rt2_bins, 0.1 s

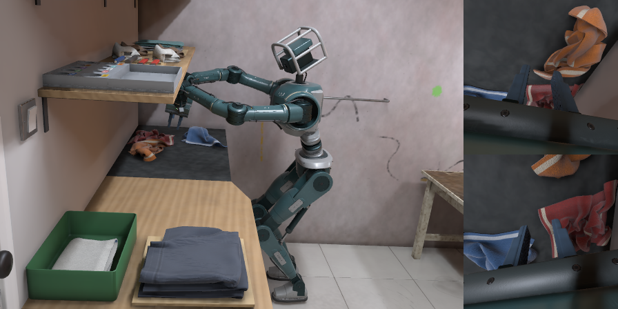R 634 -97 969, 21 0 -98, 98 0 21, 33. L 638 95 969, 20 -24 -95, 98 -1 21, 33. Base. Camera 475 2183 1516, -6 -95 -31, -100 4 6

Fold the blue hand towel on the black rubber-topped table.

0 128 128 128 128 128 128 178 128 128 128 128 128 128 179 127 124 128
